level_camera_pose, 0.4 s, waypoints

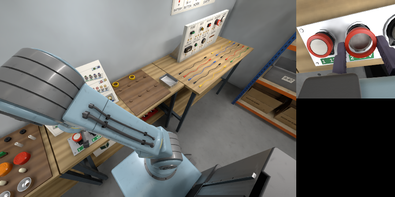R -341 598 277, -22 94 25, 76 0 65, 48. Base. Camera 1466, 0 77 64, 100 0 0
R415649319478594525576500565048 B500500500

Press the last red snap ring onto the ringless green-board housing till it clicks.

R415651319478594525576500565036
